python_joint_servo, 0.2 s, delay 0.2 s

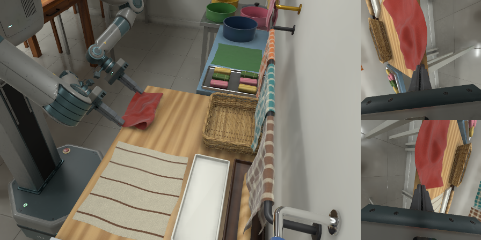R joints 61 8 -130 119 3 -107 41, 450 -16 834, 78 0 -63, 63 0 78, 2. L joints 49 44 -118 130 -21 -90 21, 451 208 833, 77 0 -63, -63 0 -77, 2. Torso joints 831. Base. Camera 877 -787 1616, -16 73 -67, 97 25 3
right.servo_j([1.064, 0.131, -2.266, 2.084, 0.052, -1.870, 0.709])
right.gripper.move(0.002)
left.servo_j([0.850, 0.774, -2.052, 2.265, -0.368, -1.563, 0.366])
left.gripper.move(0.002)
torso.move(0.831)
base.move(0.000, 0.000, 0.000)

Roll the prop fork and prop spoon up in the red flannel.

right.servo_j([1.133, 0.160, -2.187, 2.165, 0.171, -1.853, 0.663])
right.gripper.move(0.000)
left.servo_j([0.935, 0.798, -2.010, 2.358, -0.193, -1.575, 0.301])
left.gripper.move(0.000)
